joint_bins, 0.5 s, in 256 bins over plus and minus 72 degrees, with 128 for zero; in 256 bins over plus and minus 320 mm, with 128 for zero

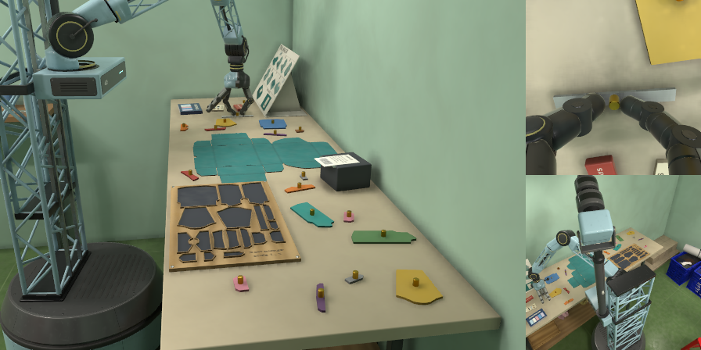R joints -24 61 32 90 -43 42 -104, 577 525 20, 0 0 -100, -100 0 0, 15, tips 0 -21 175, 30 125 157, 0 17 178, -30 125 157. Torso joints 551. Base. Camera 649 -1738 582, 2 93 -36, 100 -2 0

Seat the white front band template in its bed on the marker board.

128 128 128 128 128 128 128 0 128 131 127 128 126 130 128 123 126 128 126 130 128 128 128 128
